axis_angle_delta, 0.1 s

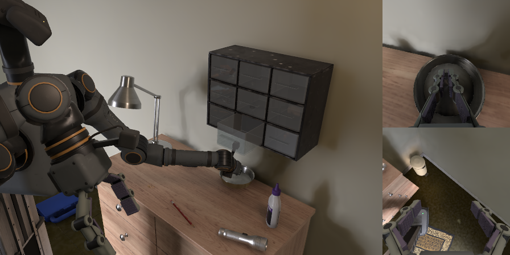R 385 -329 480, 47 -17 -87, -2 -98 18, 106. L 602 492 47, 28 69 -67, 93 -38 0, 7. Camera 527 -687 850, -9 89 -45, 99 10 0

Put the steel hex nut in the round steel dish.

right position: 0.0 0.0 0.0; rotation: -0.31 -0.95 0.04 0.1
left position: 0.0 -1.1 -0.4; rotation: 0.00 0.01 -1.00 7.5; gripper: 0.0
